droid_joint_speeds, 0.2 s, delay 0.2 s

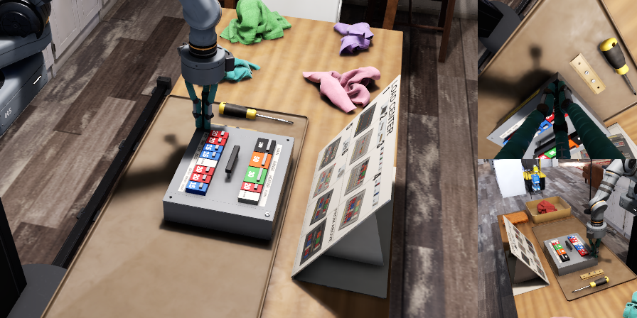R joints -61 46 44 102 -11 39 5, 508 235 920, 0 -1 -100, -1 100 -1, 9. Torso joints 832. Base. Camera 836 -934 1837, -15 75 -65, 97 22 3

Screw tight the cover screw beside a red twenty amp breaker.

[0.02, -0.02, 0.00, -0.02, 0.00, 0.03, 0.02, 0.84, 0.000, 0.000, 0.000, 0.00]
